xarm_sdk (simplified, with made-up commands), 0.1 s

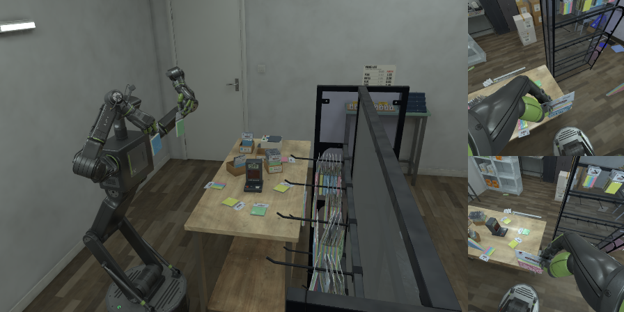R 314 -154 556, -12 48 -87, 99 0 -13, 0, tips 15 41 124, 23 52 125, 6 53 125, -10 43 56, -22 42 51. L 314 149 552, -13 -47 -87, -99 0 15, 0, tips 15 -39 124, 24 -51 126, 6 -50 124, -10 -43 56, -22 -42 51. Base. Camera 1204 -1442 1091, -33 85 -40, 94 34 -4
right.set_servo_cartesian([313.5, -153.8, 555.7, -171.5, -28.2, 86.2])
right.set_gripper_position(0)
right.move_thumb(14.7, 40.6, 123.9)
right.move_index(23.4, 52.0, 125.4)
right.move_middle(5.9, 52.9, 124.9)
right.move_ring(-10.1, 43.4, 55.7)
right.move_little(-22.0, 41.7, 50.8)
left.set_servo_cartesian([314.2, 149.4, 552.4, 170.5, -27.6, -85.3])
left.set_gripper_position(0)
left.move_thumb(14.7, -38.6, 124.1)
left.move_index(23.6, -50.6, 125.8)
left.move_middle(6.0, -50.3, 124.0)
left.move_ring(-10.0, -43.3, 55.6)
left.move_little(-22.0, -42.2, 50.8)
base.move(0.0, 0.0, 0.0)

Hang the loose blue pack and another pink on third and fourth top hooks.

right.set_servo_cartesian([314.5, -154.9, 555.5, -171.5, -28.2, 86.2])
right.set_gripper_position(1)
right.move_thumb(16.0, 51.2, 120.3)
right.move_index(22.0, 46.1, 123.2)
right.move_middle(5.6, 49.3, 123.0)
right.move_ring(-10.4, 42.8, 55.9)
right.move_little(-21.6, 41.7, 50.8)
left.set_servo_cartesian([315.2, 148.4, 552.4, 170.4, -27.6, -85.3])
left.move_thumb(15.5, -48.7, 120.9)
left.move_index(22.4, -45.9, 124.1)
left.move_middle(5.9, -45.7, 122.1)
left.move_ring(-10.1, -43.5, 55.5)
left.move_little(-21.5, -41.7, 51.1)
base.move(11.7, -46.2, 0.3)
